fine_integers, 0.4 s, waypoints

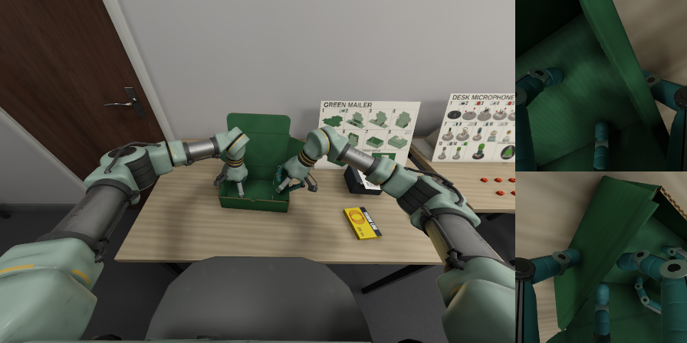R 535 -92 860, 3 41 -91, 7 91 41, 44, tips 0 -34 144, 23 15 142, -24 15 143. L 553 98 820, 1 9 -100, 8 99 9, 86, tips 0 49 147, 47 -27 146, -43 -24 146. Base. Head 1 45. Camera 104 -1 1377, 70 1 -71, 1 -100 0
53544,-9180,85987,1188,30572,6527,4403,0,-3446,14431,2304,1480,14192,-2385,1504,14287,55252,9838,82005,1216,31334,1433,8562,0,4916,14683,4703,-2696,14634,-4299,-2362,14642,0,0,0,112,7904

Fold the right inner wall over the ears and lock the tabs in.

54006,-9188,82954,1221,31324,1808,5014,0,-3570,14346,2833,1631,14192,-2717,1599,14278,55208,10068,81086,1237,31328,1661,8970,0,4921,14680,4613,-2610,14741,-4798,-2776,14722,6,9,0,100,7902
